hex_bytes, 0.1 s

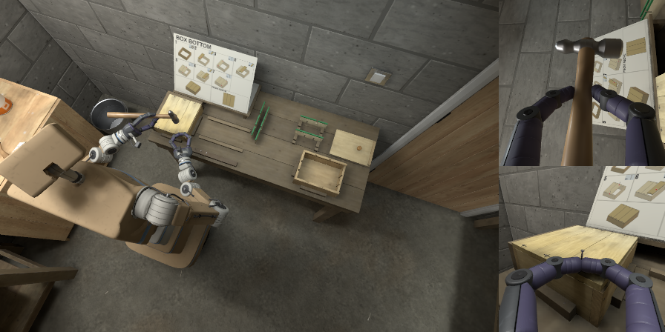R -368 1303 610, -24 0 97, 97 0 24, 0, tips 0 -7 130, 0 5 131. L -433 1118 602, 84 -14 52, 13 99 6, 15, tips 0 18 146, 0 -14 146. Base. Camera 1385, -1 95 31, 100 1 0

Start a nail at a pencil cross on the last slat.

800800800800800800FFF80080080080080080080780180B800800800FFD800800800800800800800800800
